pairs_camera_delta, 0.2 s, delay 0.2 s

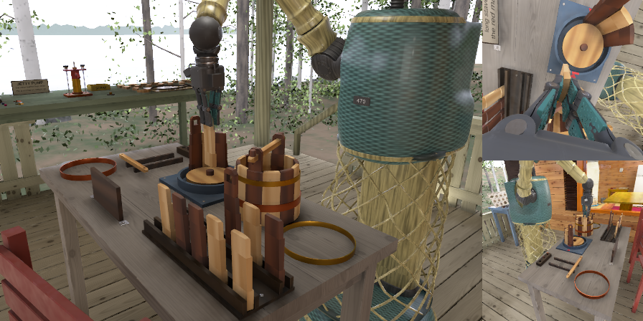R -89 -120 1102, 2 94 33, 81 -21 55, 11. Base. Camera 1271, 1 -95 -32

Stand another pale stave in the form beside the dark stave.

position x=+43 y=-4 z=+90 rotation rx=+0.4 ry=+0.8 rz=+0.1 grip=-11 | base forward=+0 left=+0 turn_left=+0.0
